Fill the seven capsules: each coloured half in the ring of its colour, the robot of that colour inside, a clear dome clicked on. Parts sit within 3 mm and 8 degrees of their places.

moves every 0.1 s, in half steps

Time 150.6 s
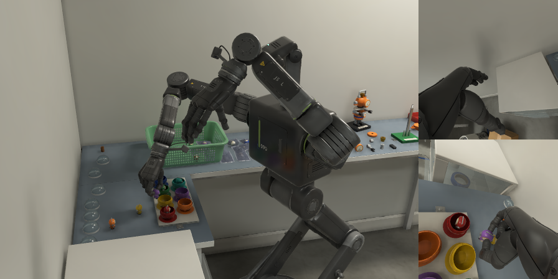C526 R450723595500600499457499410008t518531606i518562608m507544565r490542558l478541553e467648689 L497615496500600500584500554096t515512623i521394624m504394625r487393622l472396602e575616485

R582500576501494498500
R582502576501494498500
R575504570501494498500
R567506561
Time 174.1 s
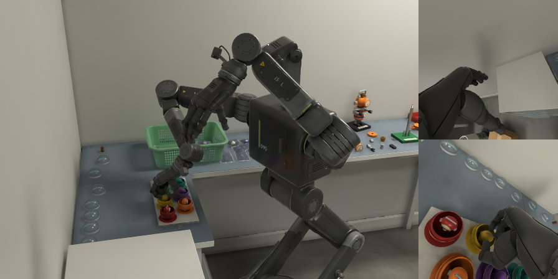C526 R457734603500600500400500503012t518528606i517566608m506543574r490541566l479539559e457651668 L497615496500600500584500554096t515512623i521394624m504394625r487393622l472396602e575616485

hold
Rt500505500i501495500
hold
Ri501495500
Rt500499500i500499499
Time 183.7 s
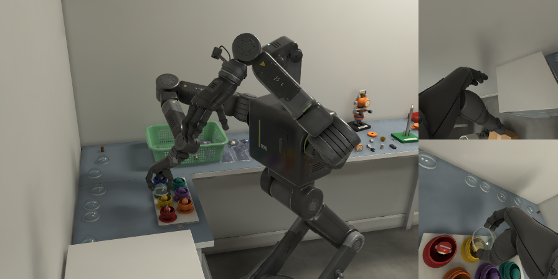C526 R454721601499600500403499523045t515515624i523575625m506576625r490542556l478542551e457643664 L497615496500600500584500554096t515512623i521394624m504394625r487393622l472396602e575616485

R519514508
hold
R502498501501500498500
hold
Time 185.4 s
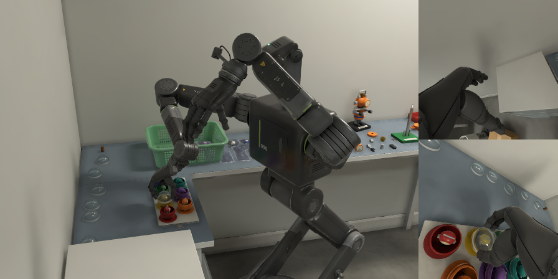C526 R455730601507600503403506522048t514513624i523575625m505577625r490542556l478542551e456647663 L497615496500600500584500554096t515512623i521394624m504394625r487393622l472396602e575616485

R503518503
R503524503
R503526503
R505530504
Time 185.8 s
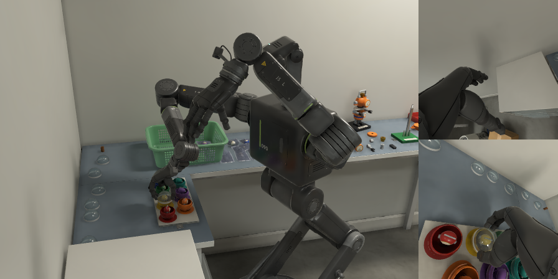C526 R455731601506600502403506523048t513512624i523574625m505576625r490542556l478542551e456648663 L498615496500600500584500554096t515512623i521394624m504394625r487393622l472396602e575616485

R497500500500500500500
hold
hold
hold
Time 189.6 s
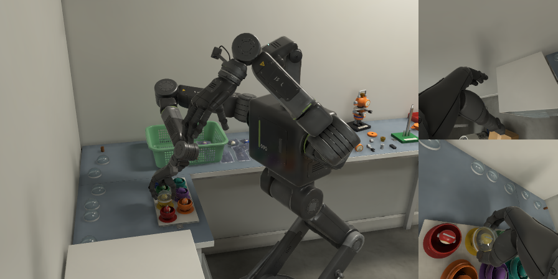C526 R456730601507600503403506523050t514512624i524576625m506578625r490543556l478542551e456648663 L497615496500600500584500554096t515512623i521394624m504394625r487393622l472396602e575616485

R504502501t501500500i500499500m500499500
R504504501t500499500i500501500m500501500
R503504500
hold
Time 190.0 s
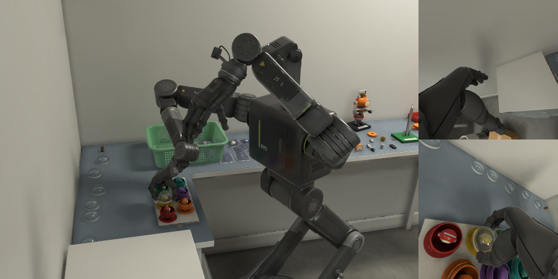C526 R456731601507600503403506523054t515510624i524578625m506579626r490543556l478542551e456649663 L497615496500600500584500554096t515512623i521394624m504394625r487393622l472396602e575616485

R503500500i500499500m500499500
Rt501506500i499498500m500498500r500498510l500497508
Rt501510500i499495500m500495499r500498508l501498506
Rt501515499i499493499m500493498r500499503l500499503
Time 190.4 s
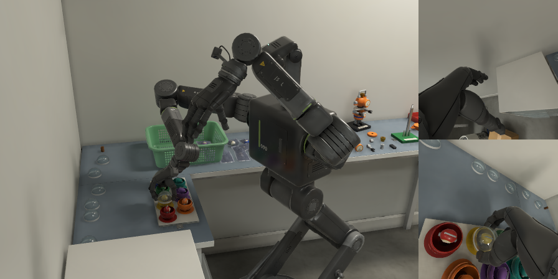C526 R456731601507600503403506522051t515512624i524578626m506579625r490541564l479539557e456649663 L497615496500600500584500554096t515512623i521394624m504394625r487393622l472396602e575616485

Rt500507499i500497499m500497499r500501497l500501498
R502498501t500499500i500501500m500501500r500502497l500502497
R502496501t500497500i500502500m500502500r500500498l500500498
Rt500497500i500502500m500502500r500500498l500500499
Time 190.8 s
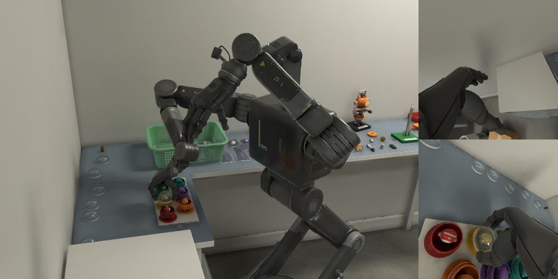C526 R456731601507600503403506522055t515510624i524579625m506580625r490542560l478540554e456649663 L497615495500600500584500554096t515512623i521394624m504394625r487393622l472396602e575616485

R502494501t500497500i500503500m500503500l500500499
Rt500497500i500503500m500503500
R502486501t500495500i500508500m500507500r500500502l500500502
R502472501t500497500l501499504
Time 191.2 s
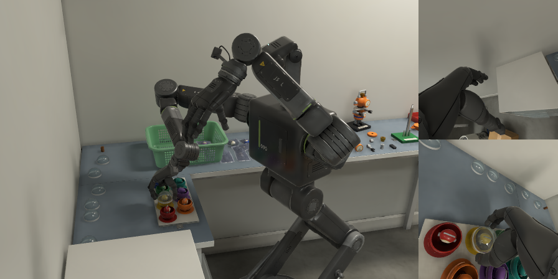C526 R456730601507600503403506522062t515507624i524583625m506584625r490541559l478541554e456648663 L497615496500600500584500554096t515512623i521394624m504394625r487393622l472396602e575616485

R488456498500502500500
R470446493500506500500r499500502l501499503
R442454486500508503500l500500502
R417474481500512503500r500500502l500500502
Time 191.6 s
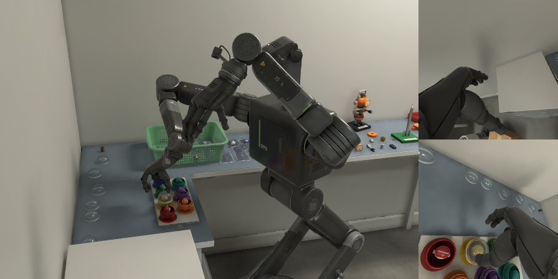C526 R450722600507600502404506526068t515505624i524588625m506588625r490541562l479539558e457644665 L497615496500600500584500554096t515512623i521394624m504394625r487393622l472396602e575616485

R401492478500514503500r500500502e496494476
R395498476500514503500r500500502
R395498476499512504500r500500502
R395498476499514504500
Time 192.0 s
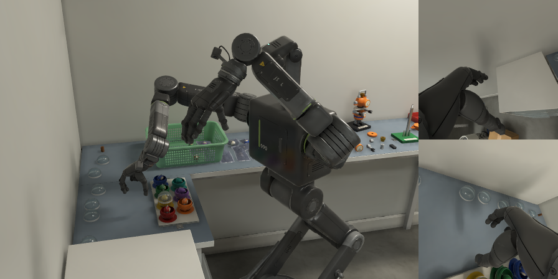C526 R427721594505600502407504535068t515505624i524588625m506588625r490541565l479540559e456644660 L497615495500600500584500554096t515512623i521394624m504394625r487393622l472396602e575615485

R395498476499514504500r500499501
R397498477499514504500r500499501
R395498476499514504500
R397498477499514504500
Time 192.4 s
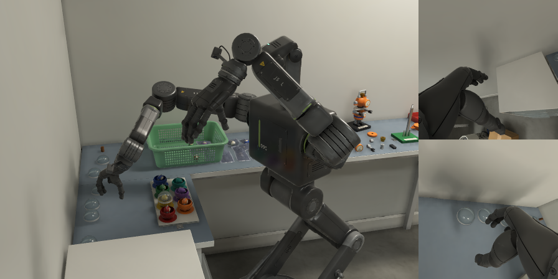C526 R409721590504600501410503543068t515505624i524588625m506588625r490540566l479540559e455646650 L497615496500600500584500554096t515512623i521394624m504394625r487393622l472396602e575615485

R400506477498514506500
R406518479498514506500
R429534483499512504500
R462548489499510504500
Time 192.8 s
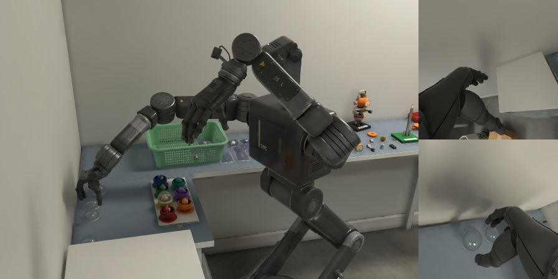C526 R389726585502600500415502552068t515505624i524588625m506588625r490540566l479540559e455653636 L497615495500600500584500554096t515512623i521394624m504394625r487393622l472396602e575615485

R490544497
R500524503
R503504503
hold
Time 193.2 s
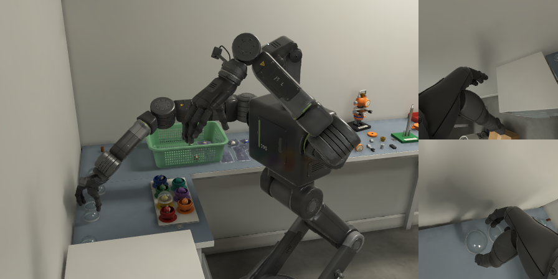C526 R389730585501600500416501554068t515505624i524588625m506588625r490540566l479540559e455657633 L497615496500600500584500554096t515512623i521394624m504394625r487393622l472396602e575615485

hold
R501524498502502501500t500503500i500497500m500497500
R501548498t500505500i500495500m500495500
R503554500502502501500t500505500i500495500m500495500
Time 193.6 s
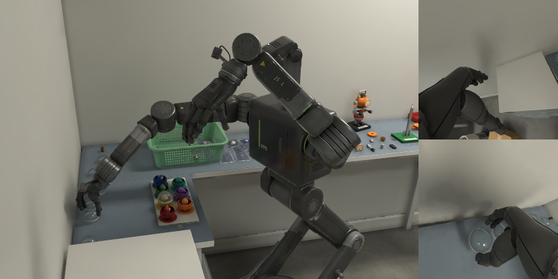C526 R389737585500600500416500554062t515508624i524584625m506585625r490540566l479540559e455660631 L497615495500600500584500554096t515512623i521394624m504394625r487393622l472396602e575615485

R502534501t500505500i500495500m500495500
R502514501t500505500i500495500m500495500
Ri500495500m500495500
Rt500499500i500495500m500495500
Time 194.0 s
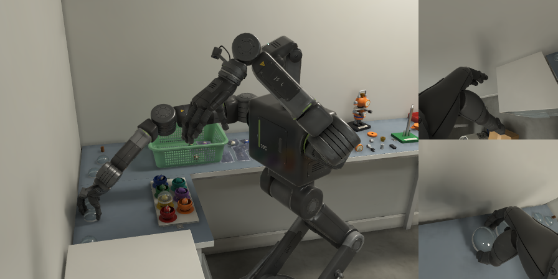C526 R389740585500600501416500555054t515511624i524580625m506580625r490540566l479540559e456663630 L497615496500600500584500554096t515512623i521394624m504394625r487393622l472396602e575615485

Rt501506500i499497500m500498500
Rt502521497i499492499m500492498r500500498l500500498
R502488501t503536492i498487497m500487496r500500497
R504470501t503537491i498484497m500484495l501500497
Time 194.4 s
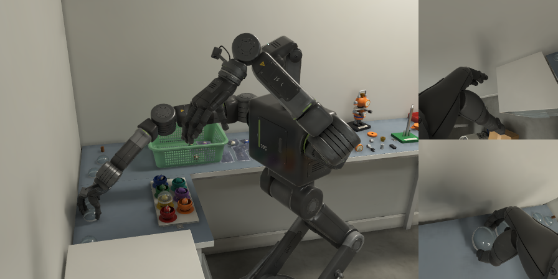C526 R389739585500600501416500555049t516515624i524578625m506579625r490540564l478540558e456662630 L497615495500600500584500554096t515512623i521394624m504394625r487393622l472396602e575615485

R510446503t502537490i498481496m499481495r500500497
R522424508i498480496r500500497l501501498
R543414517500502500500l500500498
R568420525500504500500m500482495r500500497l500500498e497432563
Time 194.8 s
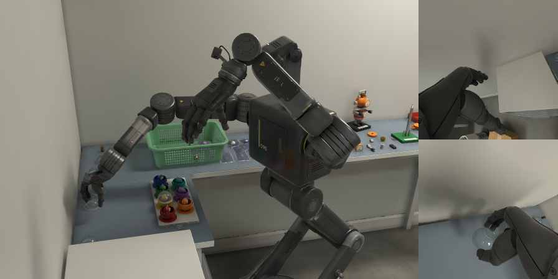C526 R394725587499600500417499555047t515515624i523577625m505577625r490540561l479540555e455654637 L497615495500600500584500554096t515512623i521394624m504394625r487393622l472396602e575615485

R591440534500506500500
R604464537500508500500i499482497r500501497l500501498
R612482541501508498500
R613494542501508498500
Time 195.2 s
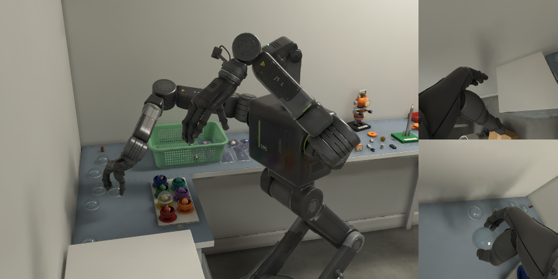C526 R414718594499600500419499559047t515515624i524577625m506577625r490541558l478541553e455644650 L497615496500600500584500554096t515512623i521394624m504394625r487393622l472396602e575616485

R613498542501506498500t502536490r500501498l500501498
R615500540501506498500
R615500540500506497500
R615500540500508497500r499501499
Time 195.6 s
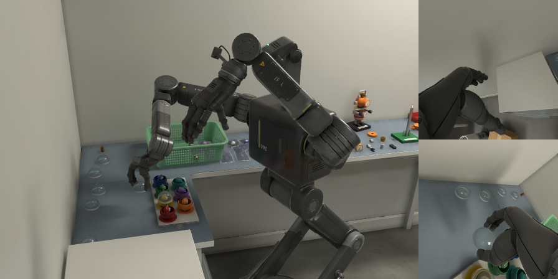C526 R436718602499600500422499562047t515515624i524577625m506577625r490542556l478542551e456643659 L497615496500600500584500554096t515512623i521394624m504394625r487393622l472396602e575616485

R613500542501508498500e503494521
R616500542501508498500
R615504540501506498500
R613508539501506498500
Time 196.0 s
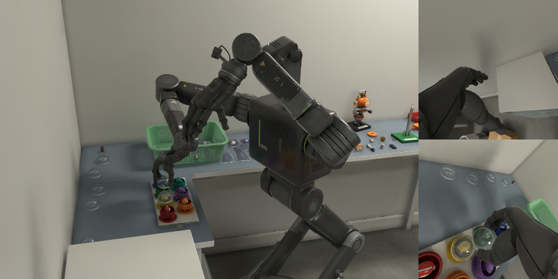C526 R458719611499600500425499566047t515515624i524577625m506577625r490542556l478542551e457643663 L497615496500600500584500554096t515512623i521394624m504394625r487393622l472396602e575615485

R600516536501506498500
R578526528500506497500
R548528517
R522516508501502498500
